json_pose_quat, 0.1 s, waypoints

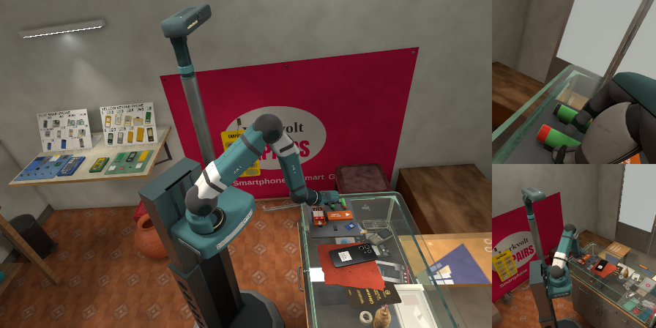R 332 480 1029, -6 44 -90, 80 56 22, 6, tips 15 30 125, 16 59 126, 6 43 74. Base. Camera 732 -439 2043, -55 57 -61, 78 61 -13
{"arm": {"position": [0.332, 0.480, 1.029], "rotation": [0.125, -0.431, -0.873, -0.190], "gripper": 0.006, "thumb": [0.015, 0.030, 0.125], "index": [0.016, 0.059, 0.126], "middle": [0.006, 0.043, 0.074]}, "base": [0.000, 0.000, 0.000]}

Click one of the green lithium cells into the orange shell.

{"arm": {"rotation": [0.123, -0.432, -0.873, -0.190], "gripper": 0.000, "thumb": [0.015, 0.034, 0.124], "index": [0.017, 0.054, 0.124], "middle": [0.006, 0.043, 0.075]}, "base": [0.000, 0.000, 0.001]}
